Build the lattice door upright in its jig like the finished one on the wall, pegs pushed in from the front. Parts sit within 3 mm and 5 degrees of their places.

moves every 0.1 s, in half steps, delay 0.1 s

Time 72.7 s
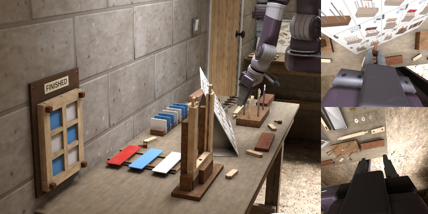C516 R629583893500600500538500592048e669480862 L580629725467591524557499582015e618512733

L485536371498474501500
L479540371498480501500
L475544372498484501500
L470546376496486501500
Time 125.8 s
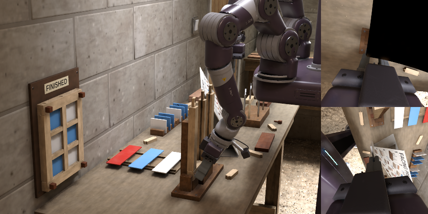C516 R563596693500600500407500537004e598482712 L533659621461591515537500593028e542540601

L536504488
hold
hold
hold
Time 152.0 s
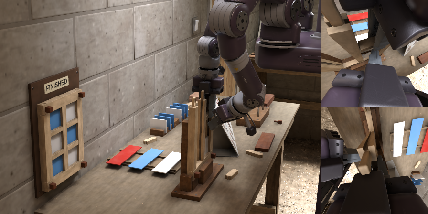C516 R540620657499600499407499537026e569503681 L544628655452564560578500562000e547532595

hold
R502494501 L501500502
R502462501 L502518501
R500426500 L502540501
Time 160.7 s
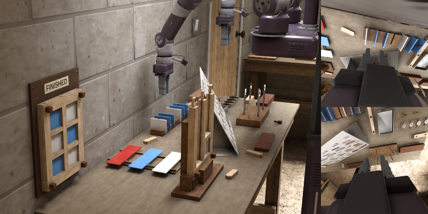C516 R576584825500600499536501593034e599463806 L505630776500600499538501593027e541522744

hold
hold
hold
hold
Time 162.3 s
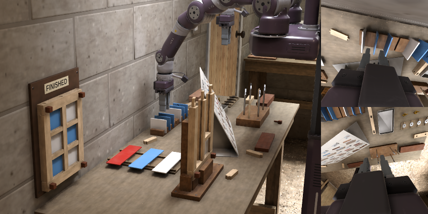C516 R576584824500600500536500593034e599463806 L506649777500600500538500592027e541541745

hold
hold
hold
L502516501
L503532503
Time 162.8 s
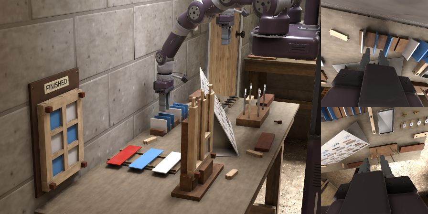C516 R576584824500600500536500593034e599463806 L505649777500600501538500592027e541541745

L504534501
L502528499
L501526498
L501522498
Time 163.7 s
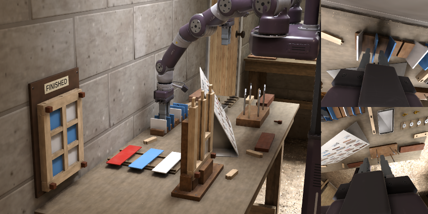C516 R576584824500600500536500593034e599463806 L506659777500600500538500592027e543553744

hold
hold
hold
hold
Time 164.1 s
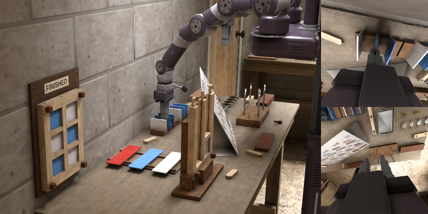C516 R576584824500600500536500593034e599463806 L506659777500600500538500592004e543554744

hold
hold
L502496499
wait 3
L501478498
L501456498
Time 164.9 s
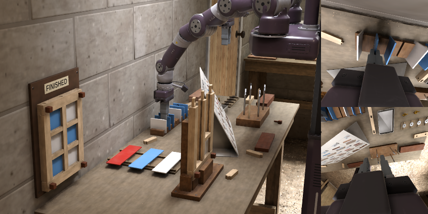C516 R576584824500600500536500593034e599463806 L506659777500600500538500592004e543554744

L501438496
L501428489500498500500
L498410471499494498500
L497394451499488498500
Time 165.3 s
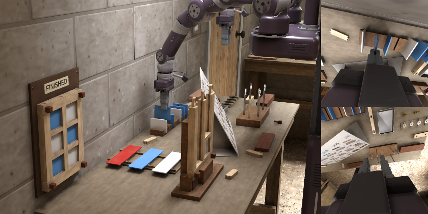C516 R576584824500600500536500593034e599463806 L506645776499600501537499593004e541539745

L495388435498486499500
L492390427498484499500
L491390424498482499500
L493392423498480499500
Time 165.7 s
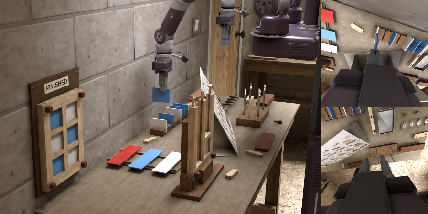C516 R576584824500600500536500593034e599463806 L504622763499600501527499596004e539513738

L495394421498478499500
L498398418499478498500
L505402414499478498500
L510404408498476499500
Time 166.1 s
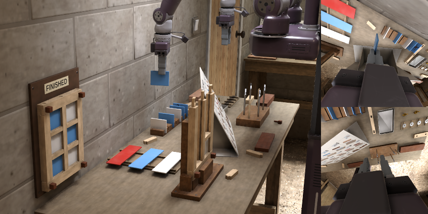C516 R576584824500600500536500593034e599463806 L503600746499600501512499599004e542492726

L517412404498474499500
L525420402498474499500
L532426398498472499500
L540434396498468499500
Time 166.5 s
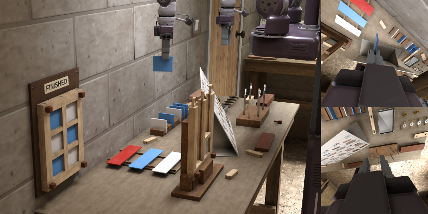C516 R576584824500600500536500593034e599463806 L507583726499600501494499600004e550476712

L545442394498466499500
L552450394498466499500
L556458395498464499500
L561466396498462499500
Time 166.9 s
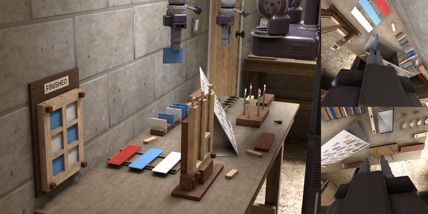C516 R576584824500600500536500593034e599463806 L516571704499600501469499595004e563464699

L563474398499458498500
Re502500499 L565478399499454498500e543472467
Re504500499 L567486398497452497500e533472470
L568498400497450497500
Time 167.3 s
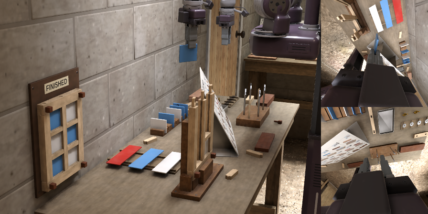C516 R576584824500600500536500593034e599464806 L529566683499600501441498581004e575458690

L568514409498450499500
L570528414498450499500
L570548423498452499500
L564564432498456499500
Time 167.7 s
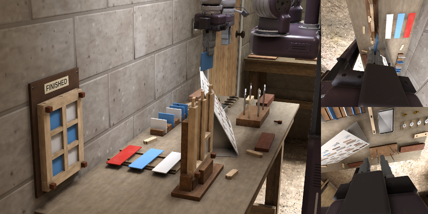C516 R576584824500600500536500593034e599464806 L543570663499600501416498555004e579457684

L538568450498470499500
L508562469498482499500
L481544491
L467524507
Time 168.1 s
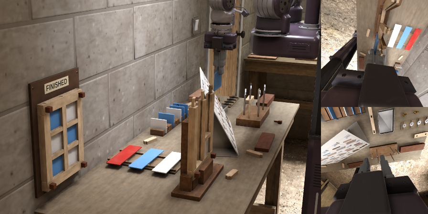C516 R576583824500600500536500593034e599464806 L549584654500600501407500537004e573463674

L476508511
hold
hold
hold
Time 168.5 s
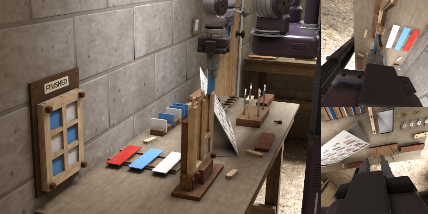C516 R575584824500600500536500593034e599464806 L544586656500600500407500537004e568465673

hold
hold
hold
L501500502
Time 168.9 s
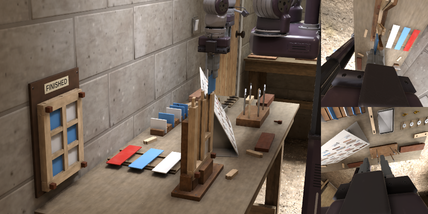C516 R576584824500600500536500593034e599464806 L544586656500600500407500537004e568465673

hold
hold
hold
L493500504498500501500
L484504509
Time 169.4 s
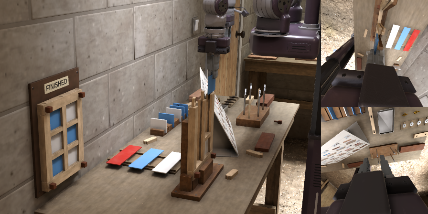C516 R576584824500600500536500593034e599464806 L544586656500600500407500537004e568466673

L482506509
L488506508
L493508504
L498514501
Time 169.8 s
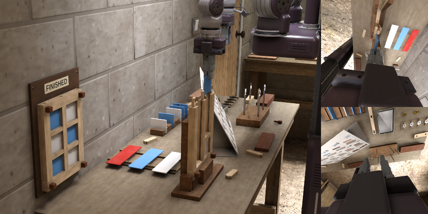C516 R575584824500600500536500593034e599464806 L541587658500600499407500537004e565467674

L502518499
L504516499
L502508499
hold
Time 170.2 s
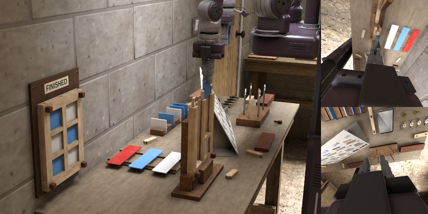C516 R576584824500600500536500593034e599464806 L540591658499600499407500537004e563469672

L502500501
hold
hold
hold
L502526499
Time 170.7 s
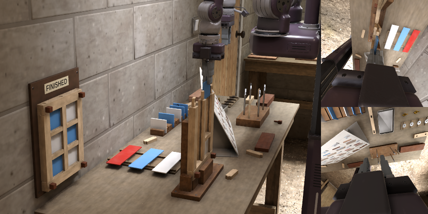C516 R576584824500600500536500593034e599464806 L540592658499600499407500537004e562470672

L502554499
L502568499
L502568499
L502566499
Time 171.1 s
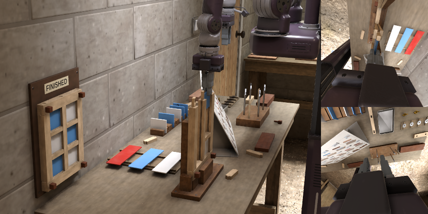C516 R576584824500600500536500593034e599464806 L540603658500600499407500537004e556477668

L502562499
L502552501
L502538501
L502532501
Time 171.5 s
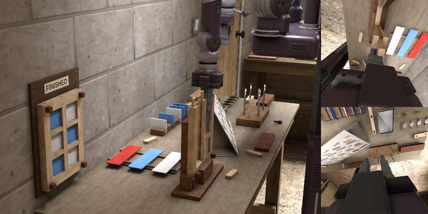C516 R575584824500600500536500593034e599464806 L540616658500600499407500537004e550489664

L504530499
L504518499
L502504501
hold
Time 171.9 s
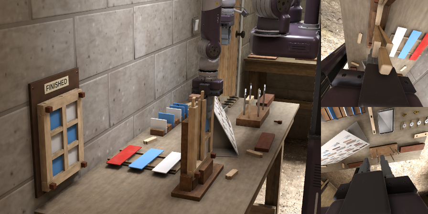C516 R575584824500600500536500593034e599464806 L540621657499600499407500537004e550495664

hold
L502498499
hold
L502498499500498500515
hold
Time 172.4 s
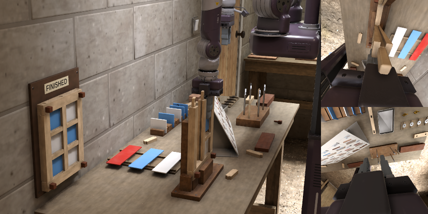C516 R576584824500600500536500593034e599464806 L540621658499600499407500537004e550495664

L502498501500500500500
hold
hold
hold
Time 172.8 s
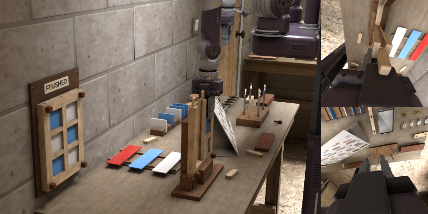C516 R576584824500600500536500593034e599464806 L540621658500600499407500537019e550495664

hold
R502498501500500500493e502500499 L502464499e501466502
Re504500499 L502426499e507428504
L502402501
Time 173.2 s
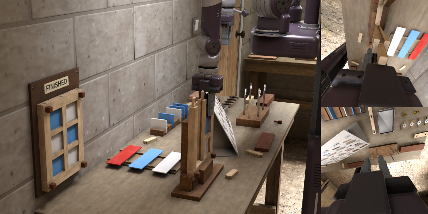C516 R575583824500600500536500593027e599464806 L540616657499600499407500537019e550492665

L501392504500502500529
R502500501 L497388511500510500500
L489394522500522500500
L478430539501542498500
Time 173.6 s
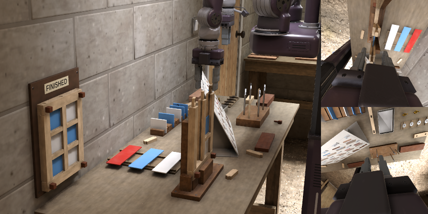C516 R576584824500600500536500593027e599464806 L539593659499600498409499542048e559473671

L466470557501558498500
L459494563501566498500
L459502563502568499500
L463506562502568499500
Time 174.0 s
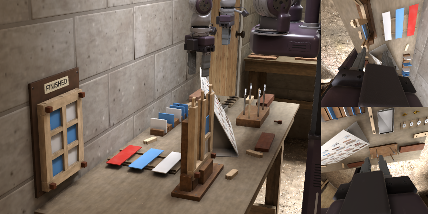C516 R576584824500600500536500593027e599464806 L532587671500600499434501575048e561467680

L465508561502566499500
L467512561502568501500
L468516559502568501500
L468520559502570501500
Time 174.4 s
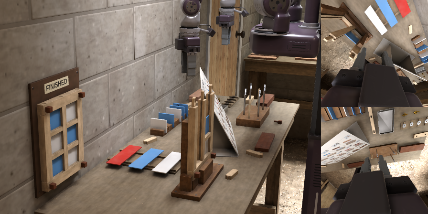C516 R575584824500600500536500593027e599464806 L525590684500600499478501597048e555469687

L470524558502570499500
L472528556502568499500
L473532553502568501500
L475536553502568501500
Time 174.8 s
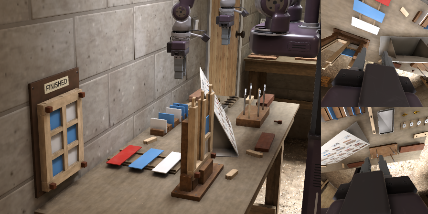C516 R575584824500600500536500593027e599464806 L518595696500600500527500596048e548474694

L478538554501568502500
L479540551501568502500
L479544551502568499500
L479548551502568499500
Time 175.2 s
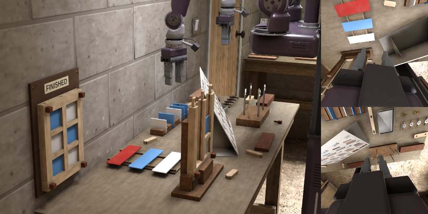C516 R576584824500600500536500593027e600464806 L513604707500600499570500571048e542482702

L479550551502568501500
L481550551502568501500
L481554551501568502500
L481556551501566502500
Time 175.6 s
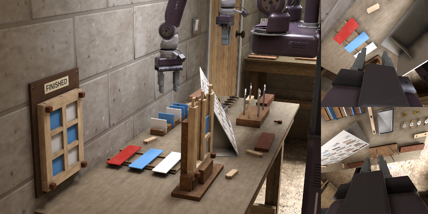C516 R575584824500600500536500593027e600464806 L508615718501600500596499529048e536493710

L481560553502566501500
L481564553502566501500
L482568555502564501500
L482574557502562501500
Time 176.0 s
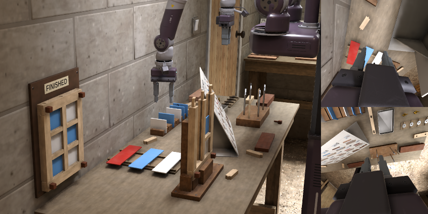C516 R576584824500600500536500593027e600464806 L504628729501600500598499481048e532506718

L481576559501560502500
L484570554501550502500
L487558545502538501500
L493536527502524501500
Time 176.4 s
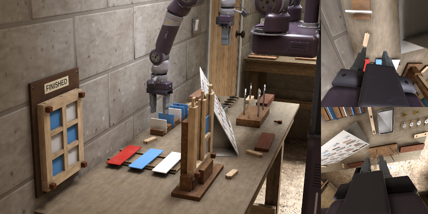C516 R575584824500600500536500593027e600464806 L500644741501600499583499445048e530524726

hold
hold
hold
hold
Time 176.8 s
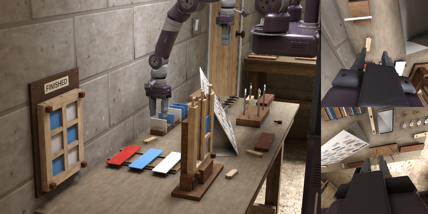C516 R576584824500600500536500593027e600464806 L499647743500600500579500439048e531529728

B501501500
B506506499
B515514499
B520520499
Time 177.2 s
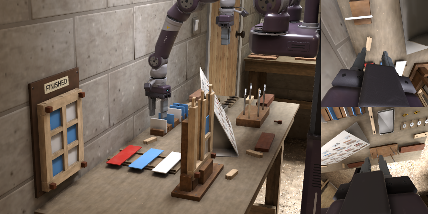C516 R575584824500600500536500593027e598464805 L498646743500600500579500439048e530529727

B517517499
hold
hold
hold
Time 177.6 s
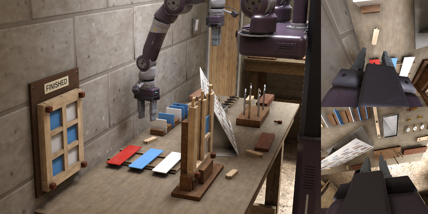C516 R564584819501600500536499593027e590464802 L488648739501600501579499439048e521529724

hold
hold
hold
hold
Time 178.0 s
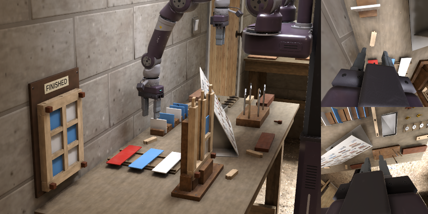C516 R568584821500600500537500593027e591464802 L491646741500600500579500439048e522529724

hold
hold
hold
R473510487500494500500 L505524503
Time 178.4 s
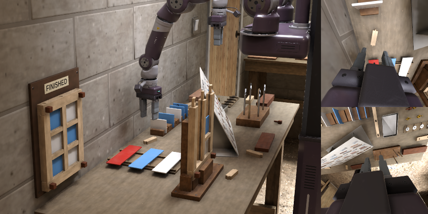C516 R567584820500600500536500593027e591464802 L490647740500600500579500439048e522529724

R436524470500486500500 L501554504
R409538457500486500500 L499562502
R399548451500490500500 L498550499501500502500
R403560448 L501526498
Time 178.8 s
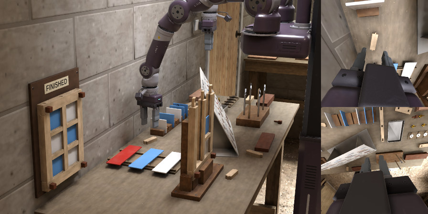C516 R552590814501600500529500596027e582469801 L490657741501600500579499439048e522538724

R413570447501500502500 L504506499
R422580449499506504500
R428588449499510504500
R432594450499512502500
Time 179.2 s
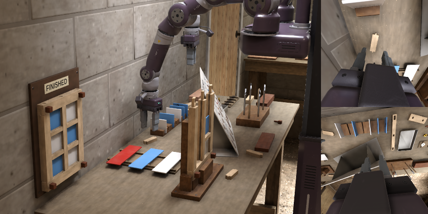C516 R533606804501600500531500595027e564484796 L490659741499600500579500439048e522542724

R434600450501512502500
R437600453501510502500
R442600454499508502500
R449602458 L504498499
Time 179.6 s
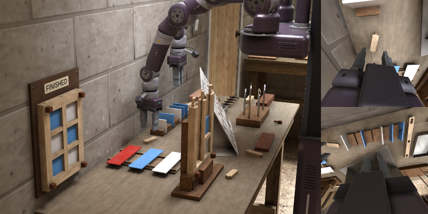C516 R519627794501600500538499592027e551505790 L490659741499600500579500439048e523542724

R457598466499500504500
R475584478501498504500
R492562492
R499532498
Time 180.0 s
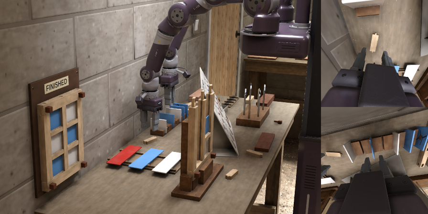C516 R511646788501600500539499592027e546527785 L490659741500600500579500439048e523541724

R502510499
hold
hold
hold
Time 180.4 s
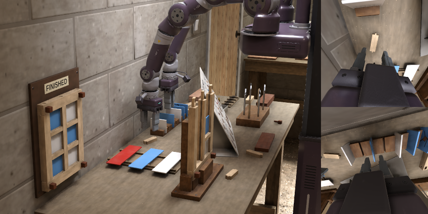C516 R511649788500600500539500592027e546532785 L490659741500600500579500439048e523541724

hold
R502498501
hold
R502498501
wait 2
R497514497 L499526502
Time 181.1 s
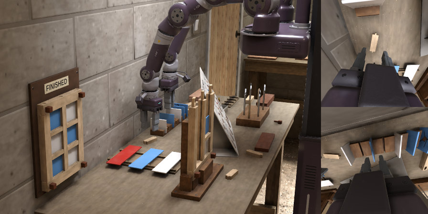C516 R511649788500600500539500592027e546532785 L490659741500600500579500439048e523542724

R494528493 L495552504500498500500
R496530495 L498552501
R499526498 L500538500
R502524499 L502532499
